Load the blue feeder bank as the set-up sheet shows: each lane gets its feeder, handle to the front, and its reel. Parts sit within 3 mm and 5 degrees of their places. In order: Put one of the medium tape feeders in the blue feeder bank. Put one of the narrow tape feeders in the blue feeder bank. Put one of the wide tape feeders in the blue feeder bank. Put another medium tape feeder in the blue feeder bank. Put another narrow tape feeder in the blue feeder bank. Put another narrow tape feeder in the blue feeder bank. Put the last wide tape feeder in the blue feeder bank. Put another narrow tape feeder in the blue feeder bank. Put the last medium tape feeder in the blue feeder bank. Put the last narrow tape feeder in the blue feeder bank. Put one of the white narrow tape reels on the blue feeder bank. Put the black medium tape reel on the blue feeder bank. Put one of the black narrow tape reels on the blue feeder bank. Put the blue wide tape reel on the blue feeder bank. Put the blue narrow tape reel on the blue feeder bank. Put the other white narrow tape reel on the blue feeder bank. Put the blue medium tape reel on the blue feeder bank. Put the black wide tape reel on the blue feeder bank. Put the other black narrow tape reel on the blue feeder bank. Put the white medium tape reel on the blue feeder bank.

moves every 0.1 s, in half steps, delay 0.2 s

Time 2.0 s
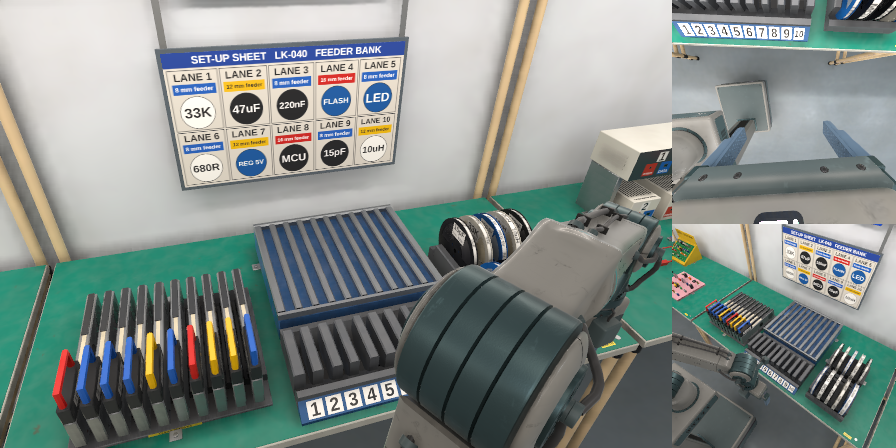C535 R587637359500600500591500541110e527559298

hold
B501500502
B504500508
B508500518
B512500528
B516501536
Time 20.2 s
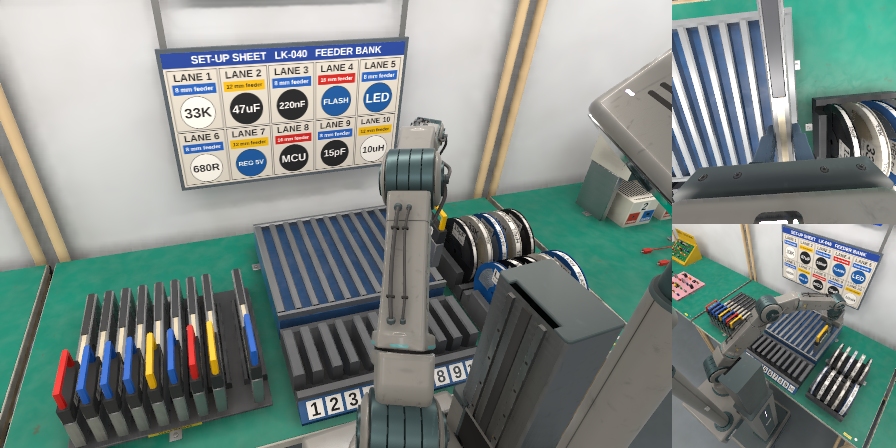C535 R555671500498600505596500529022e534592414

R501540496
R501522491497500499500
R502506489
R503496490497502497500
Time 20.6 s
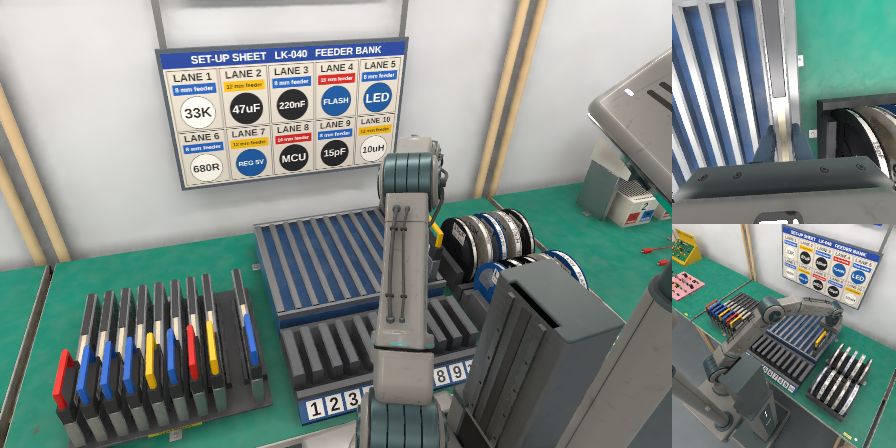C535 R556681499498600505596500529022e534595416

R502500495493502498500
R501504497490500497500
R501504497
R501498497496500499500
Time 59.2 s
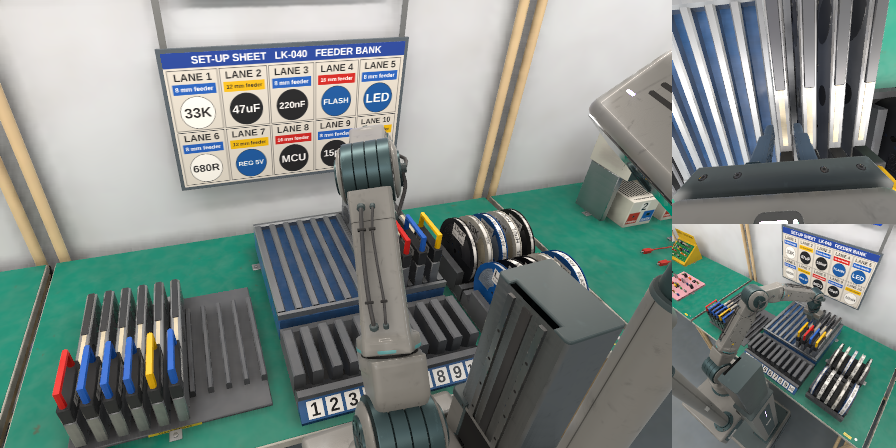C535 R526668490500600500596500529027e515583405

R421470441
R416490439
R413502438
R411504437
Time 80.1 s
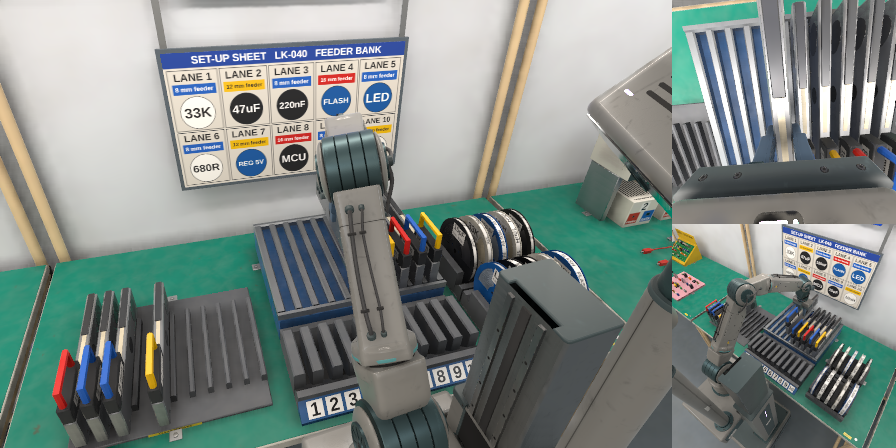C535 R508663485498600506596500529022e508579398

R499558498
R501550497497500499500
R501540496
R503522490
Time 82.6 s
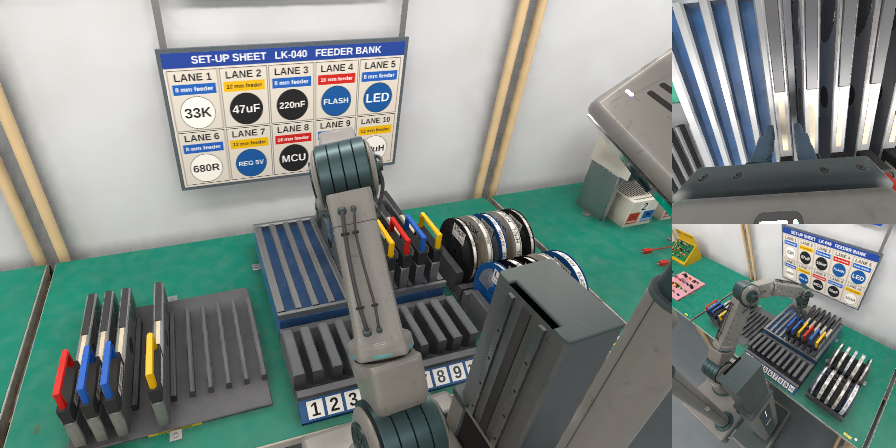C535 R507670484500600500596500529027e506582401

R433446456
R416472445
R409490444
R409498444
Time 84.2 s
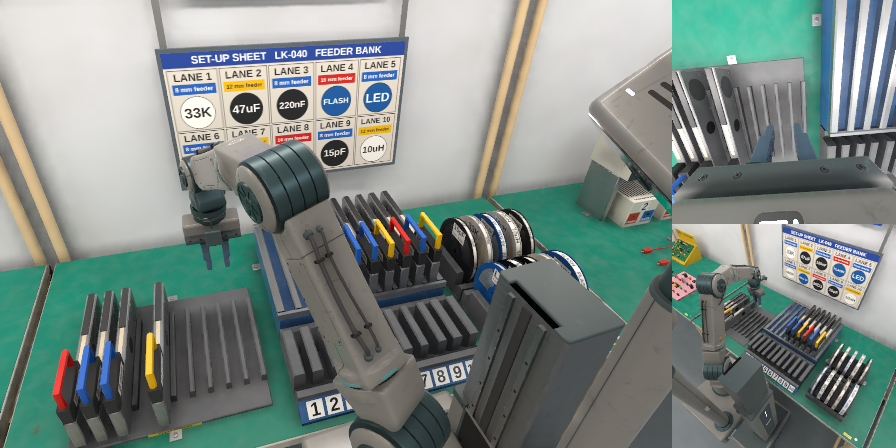C535 R437666440501600500596499529027e484574375

R411524443
R411524443
R412524445
R412524445
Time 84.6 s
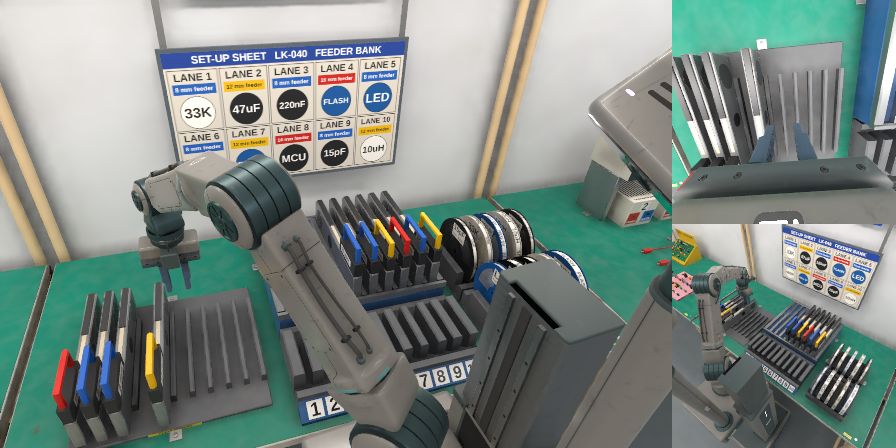C535 R417672428500600499596500529027e474579371

R411524443
R411524443
R411526443
R414526444
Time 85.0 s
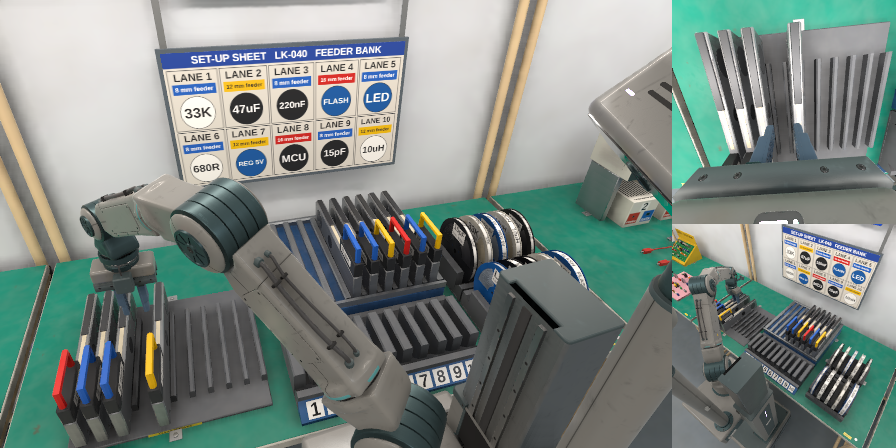C535 R398677416501600499596500529027e463587368

R417524447
R429518456
R447514466
R472508482
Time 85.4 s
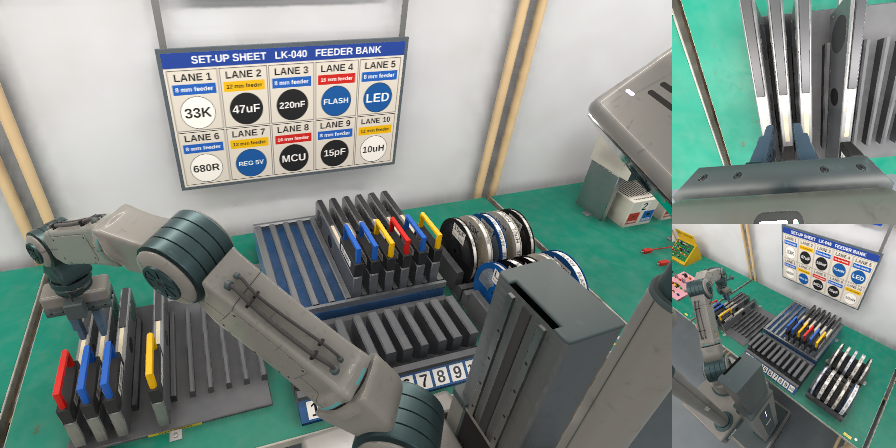C535 R381682405501600499596499529027e453597364

R492502495
hold
hold
R500500500
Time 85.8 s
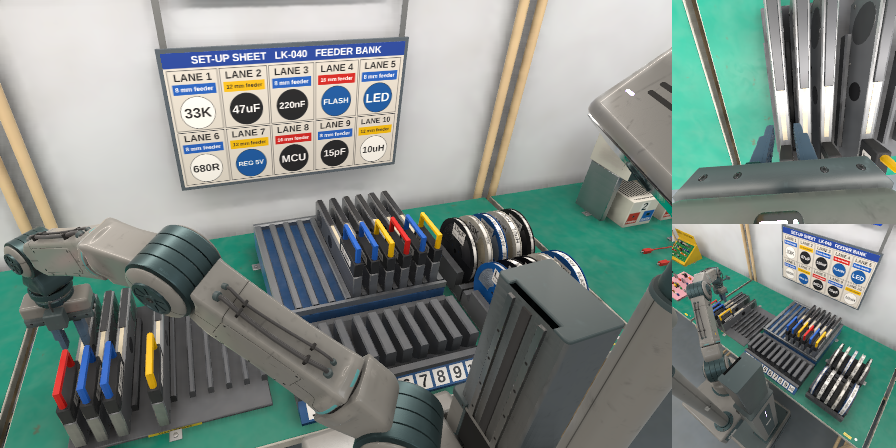C535 R377683403500600499596500529027e451599364

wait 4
R499522498
R501544497503500501500
R501556497
R500550500
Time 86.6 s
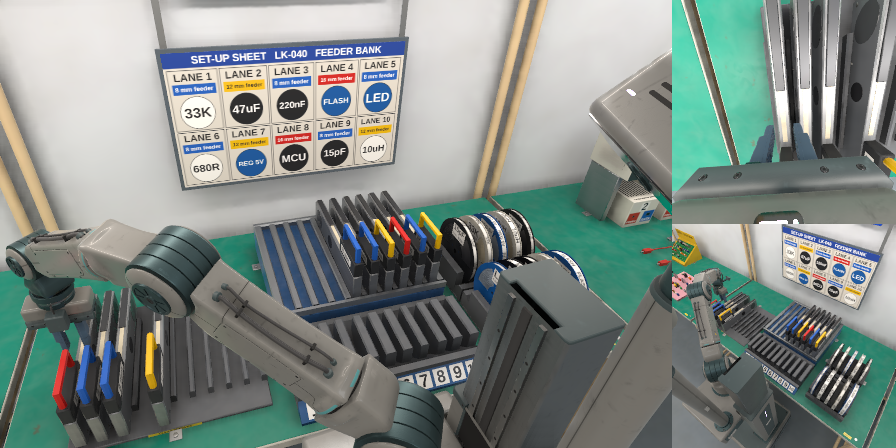C535 R377688403500600500596500529027e450601363

R500544500
R500536500
R500520500
hold
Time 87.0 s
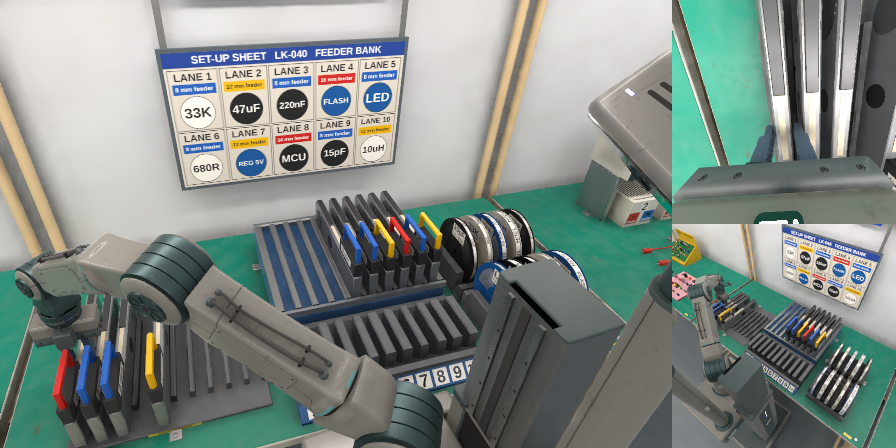C535 R377697403500600500596500529027e448604364

hold
R500500500500500500473
hold
hold
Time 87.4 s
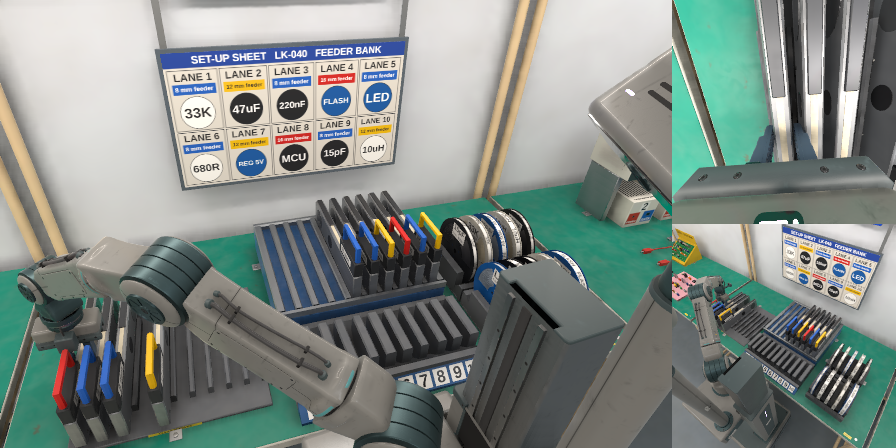C535 R377698403500600501596500529027e448605364

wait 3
R502464499
R500426500
R498390501
R500374500
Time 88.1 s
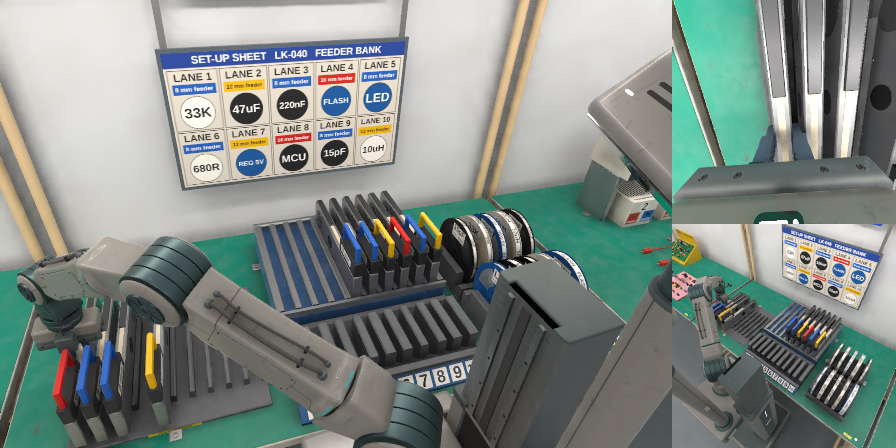C535 R377695403501600500596499529022e449602363

R500376500
R500378500
R503384501
R508386505
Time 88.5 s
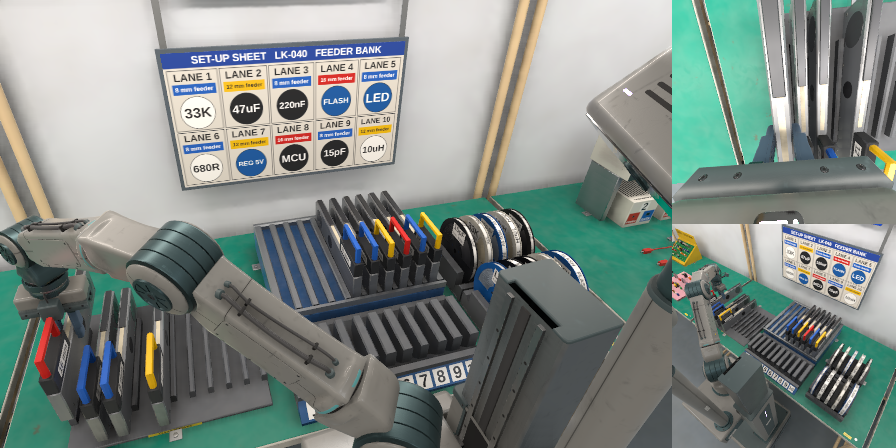C535 R377671403500600500596500529022e454595362

R535408521
R562432541
R584464555
R590488559
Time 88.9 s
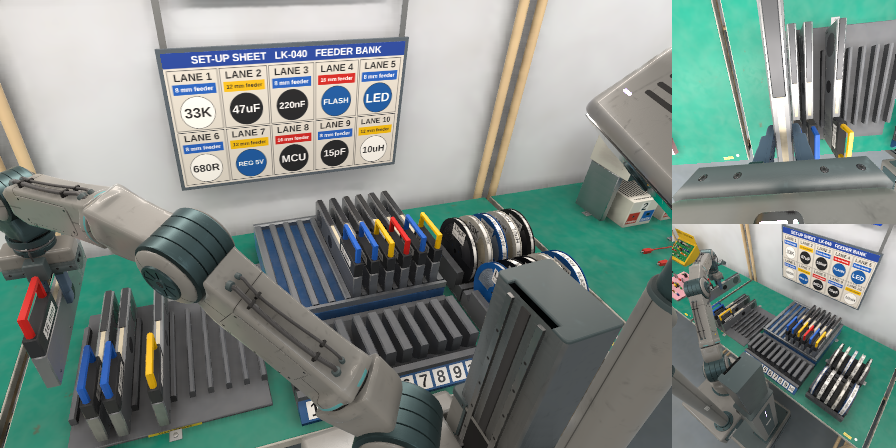C535 R382651406500600501596500529022e460588363

R593502557
R594502559
R592502560
R592502560
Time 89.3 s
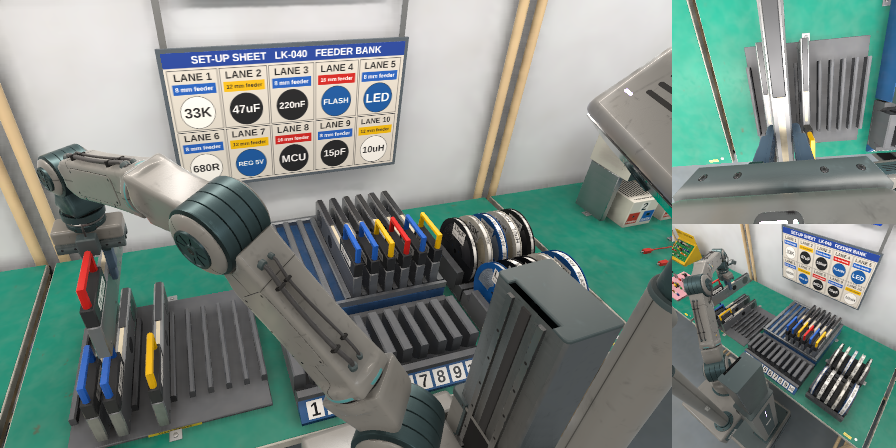C535 R401650418499600501596500529022e472578365

R591502558
R591502558
R591502558
R591504558
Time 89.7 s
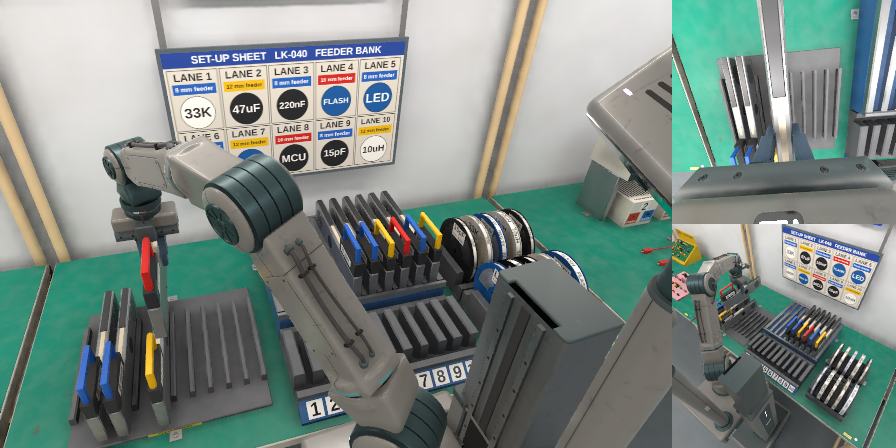C535 R420652431499600501596500530022e481574369

R592502560
R594502559
R591502558499502498500
R591502558
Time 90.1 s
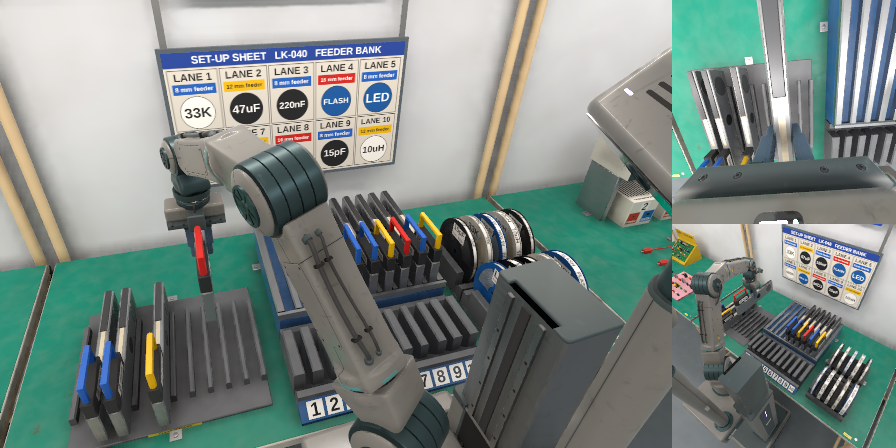C535 R440654444499600500596501529022e488572373

R591504558
R592504560e531504533
R592502560
R592502560503502501500
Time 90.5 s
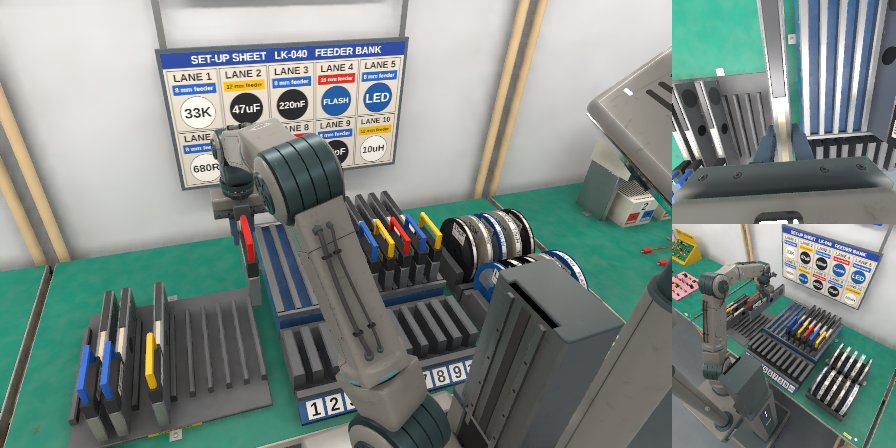C535 R459657456500600500596500529022e493572380

R591504558504500501500
R591502558504500501500
R590502559504502501500
R586502556504502501500
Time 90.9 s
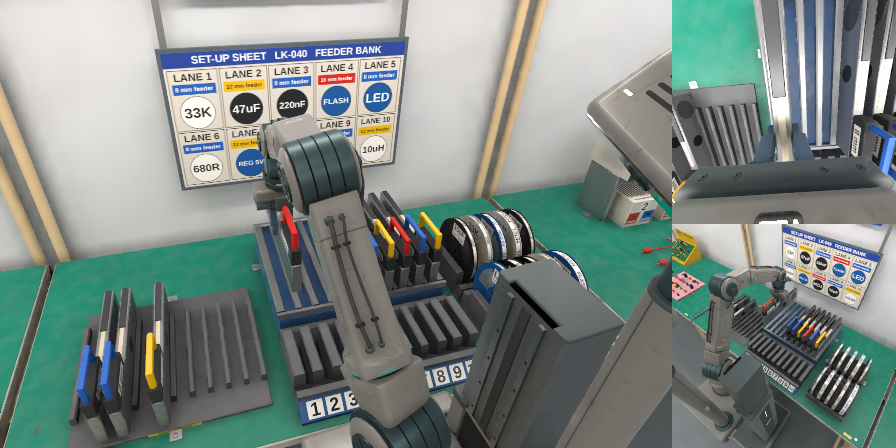C535 R479659469499600502596500530022e499574387

R572500546504500501500
R555498535504500501500
R528496519
hold
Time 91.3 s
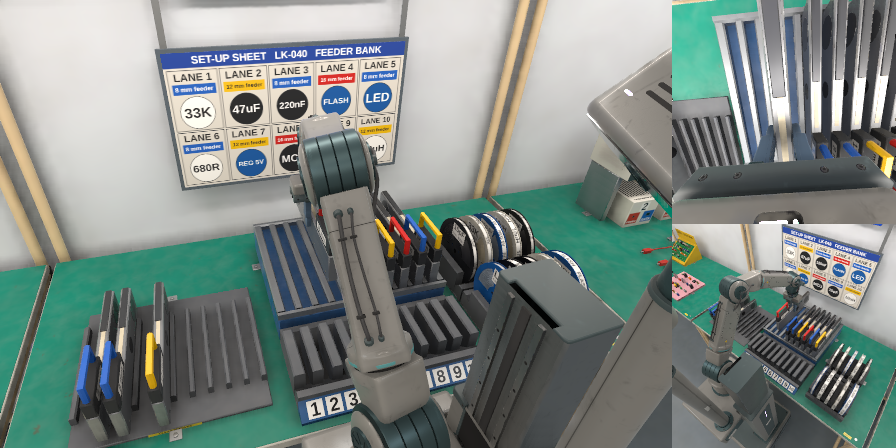C535 R496661481498600505596500529022e504577394

R499492496
hold
hold
hold
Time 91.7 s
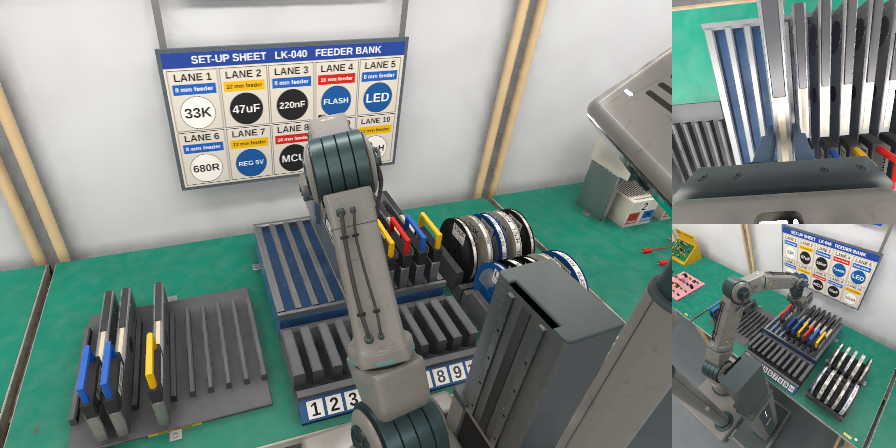C535 R498661482498600506596500529022e504577394

hold
hold
hold
R501492497
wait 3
R500520500498500501500
R499550503
R501566502
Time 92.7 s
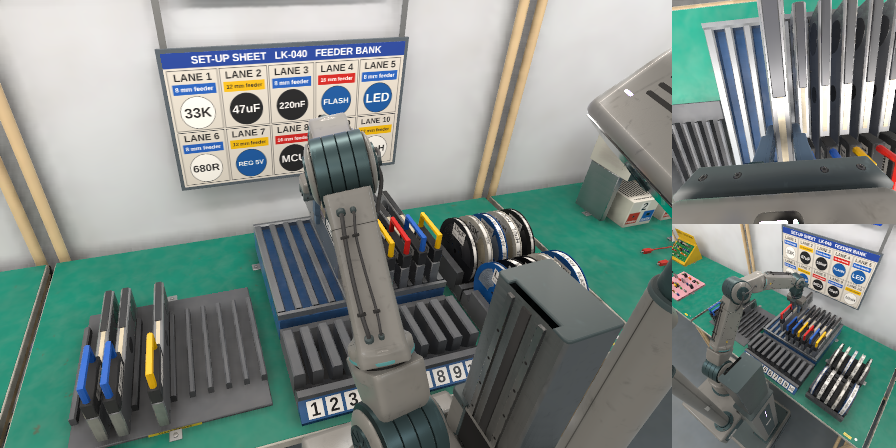C535 R498661482498600506596500529022e504578395

R500560500
R501550496
R501540496497500499500
R503522490
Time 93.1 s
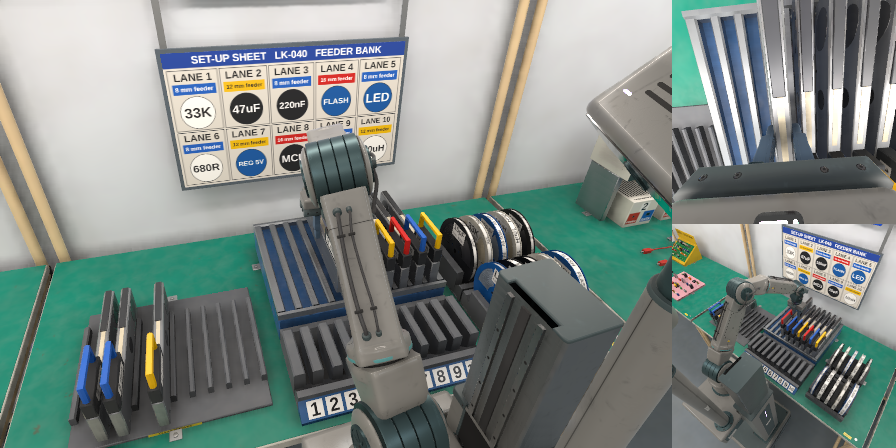C535 R498674483498600506596500529022e503581398

R504506488
R503496490497500499500
R502500495493500498500
R501504497490500497500
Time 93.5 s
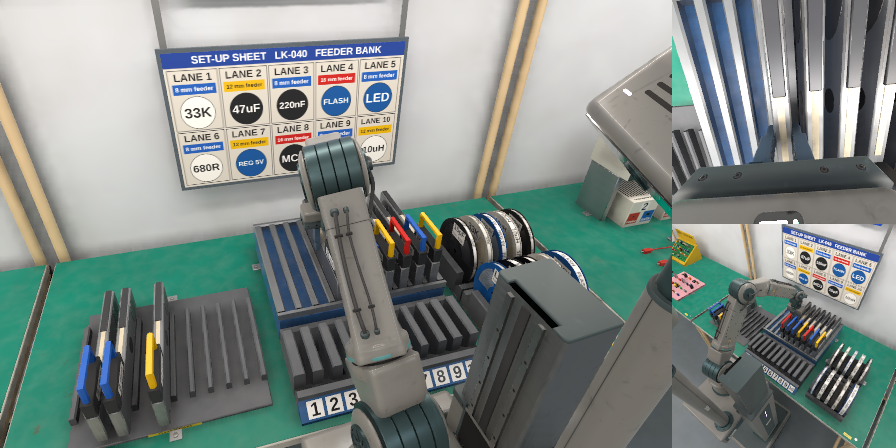C535 R498681482498600505596500529022e502583400

R502504499492500496500
hold
hold
R501502497498500501510
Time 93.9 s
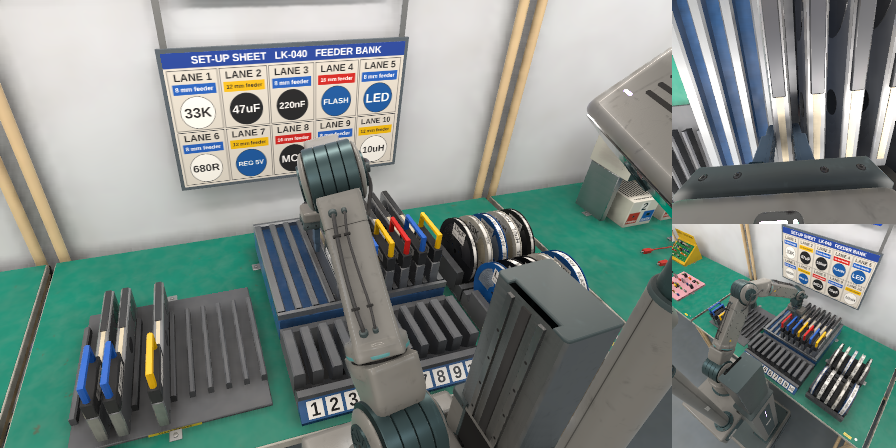C535 R498683482500600500596500529022e501585403

R501500497498500501505
R501498497
hold
hold
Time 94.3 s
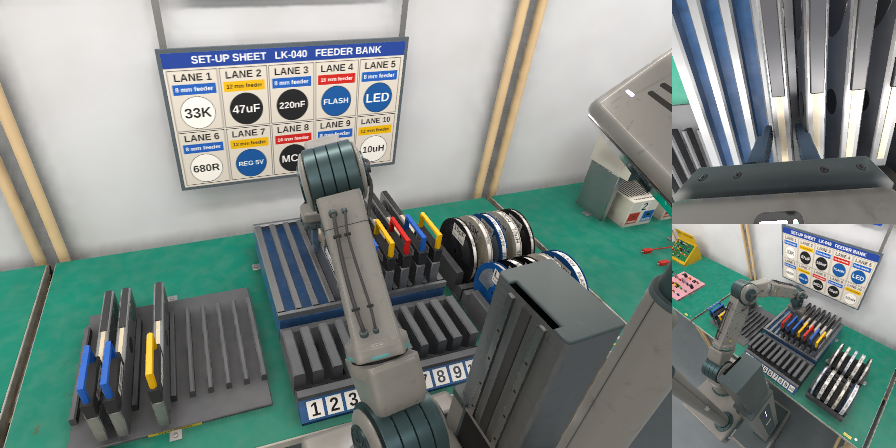C535 R498683482499600500596501529026e502585403

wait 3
R500500500
hold
R499502503
hold
R500500500
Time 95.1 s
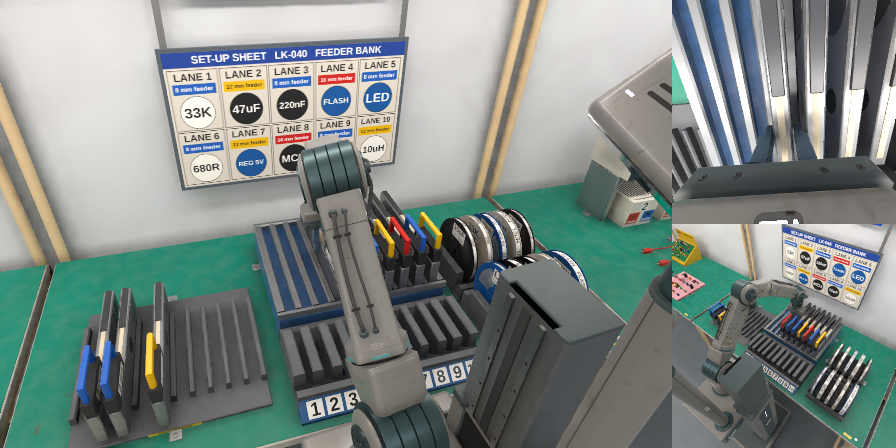C535 R498683482499600500596501529027e501586403

hold
hold
R500464500
R500428500
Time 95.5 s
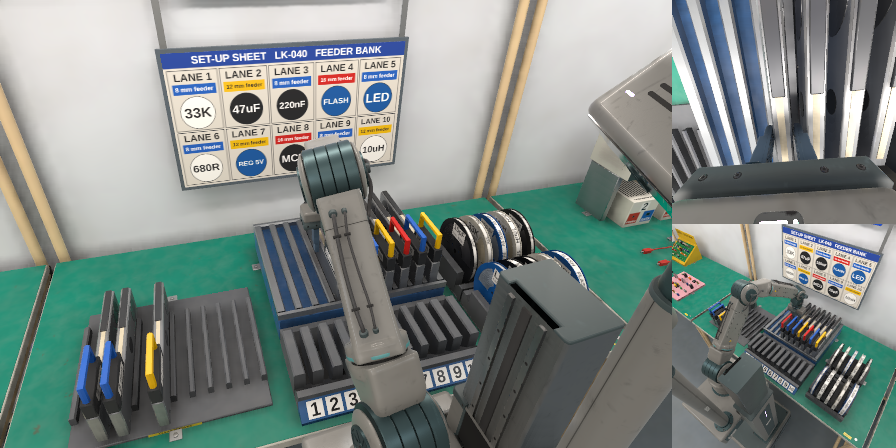C535 R498683482499600500596501529027e501586403

R500402500
R494400496
R470414481
R446438462
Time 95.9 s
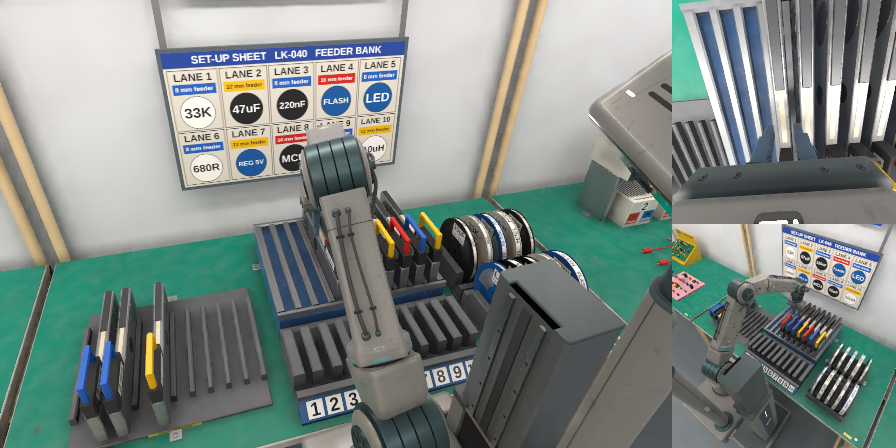C535 R498665482499600500596501529027e503580398

R427474446
R417504441
R414520440
R413524438
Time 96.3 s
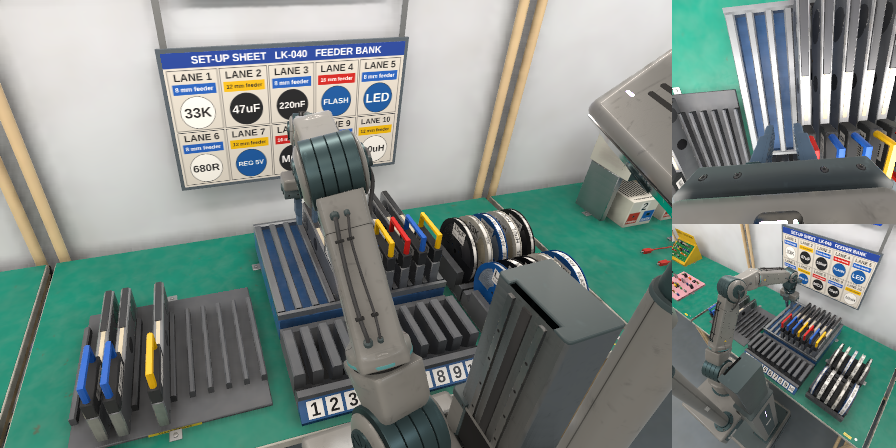C535 R484658472499600500596501529027e499575389

R415524437
R415524437
R414522440
R414522440
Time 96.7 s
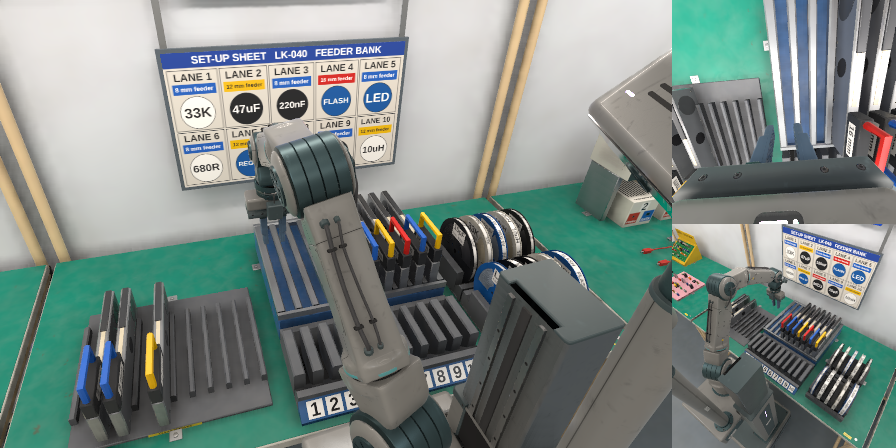C535 R465663459500600500596500529027e493573381

R414524440
R415524437
R415524437
R414524440
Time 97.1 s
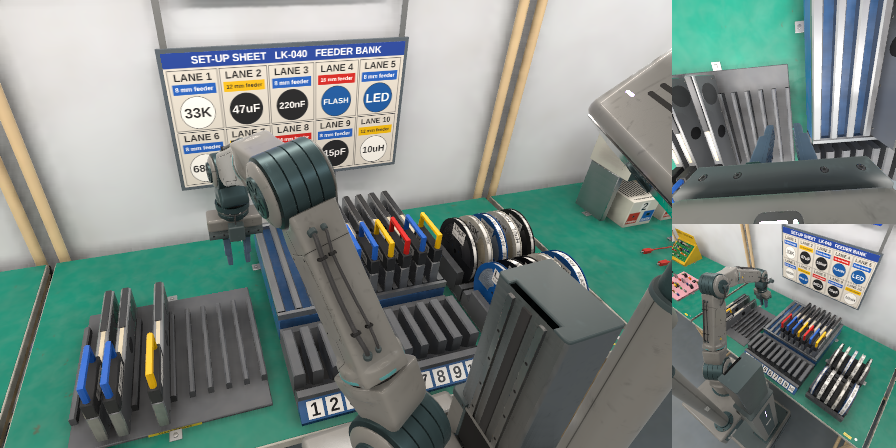C535 R447668446500600500596500529027e487574376

R414524440
R414522440e467514484
R416522439
R416524439
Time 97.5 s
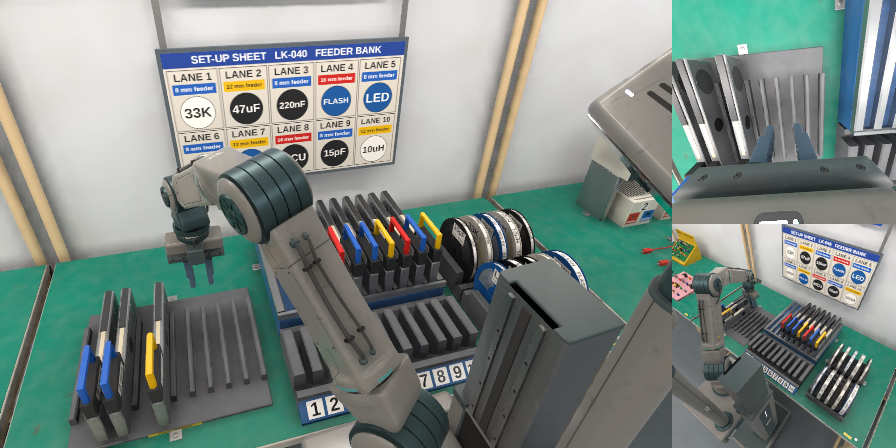C535 R428673433500600500596500529027e479576372

R413524438
R413524438
R416524439
R419522442
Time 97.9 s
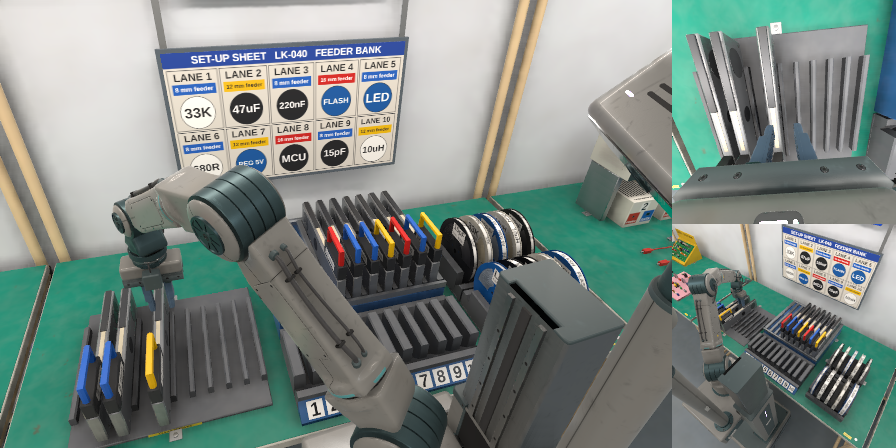C535 R410678420500600500596500529027e469581368

R433518452
R451514465
R473508480
hold
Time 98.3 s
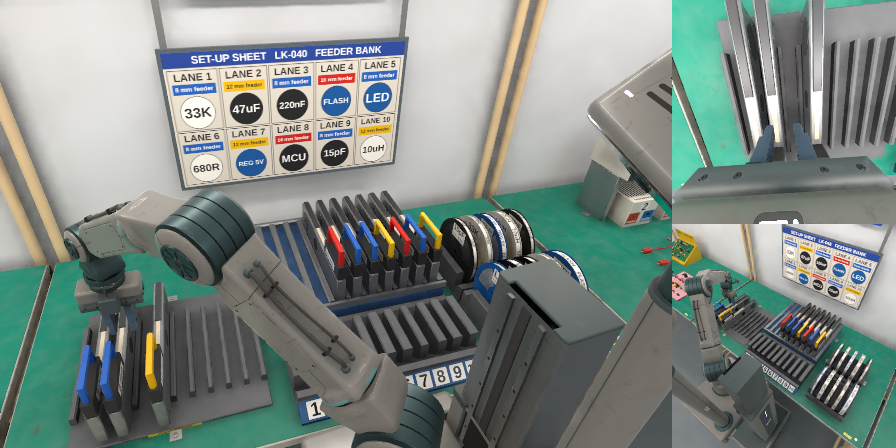C535 R396682410500600500596500529027e461587364

hold
R501500502
hold
hold
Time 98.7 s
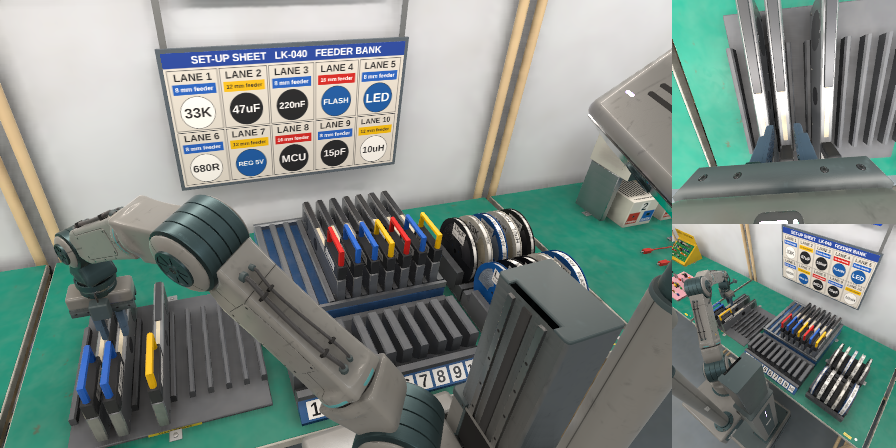C535 R394683409500600500596500529027e461588364

hold
R501524497
R502548495
R502558495
R501550497502500499500
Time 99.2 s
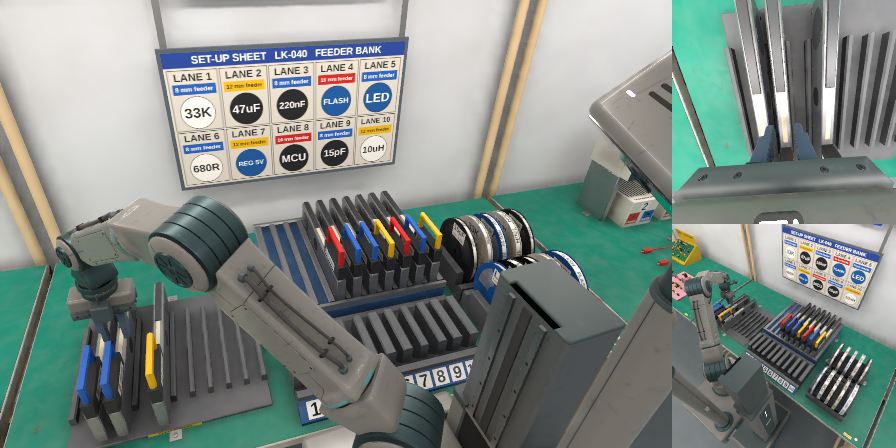C535 R395688408500600500596500529027e459590364

R502544499
R500538500
R500522500
hold
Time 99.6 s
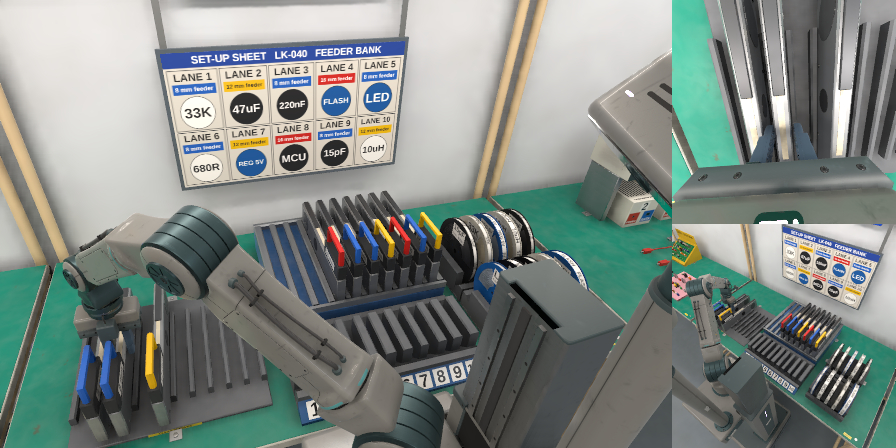C535 R395697408500600500596500529027e456593365

hold
R500500500500500500473
R500500500
hold
hold
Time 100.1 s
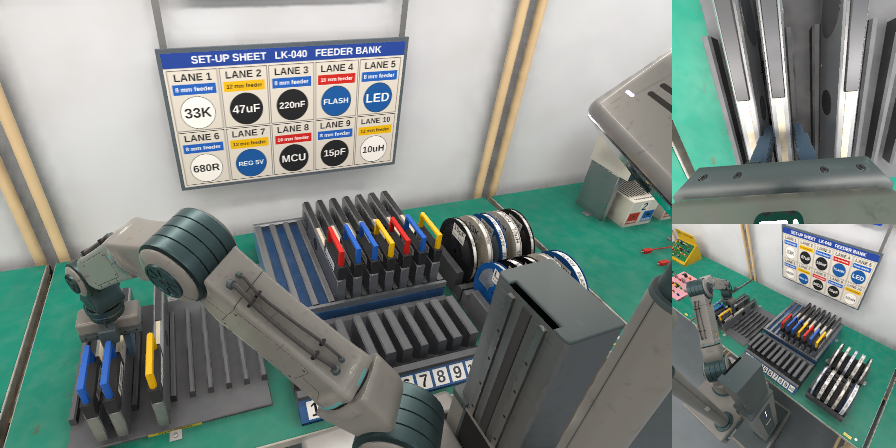C535 R395698408500600500596500529021e456594365

hold
hold
R500464500
R500426500
R498392501
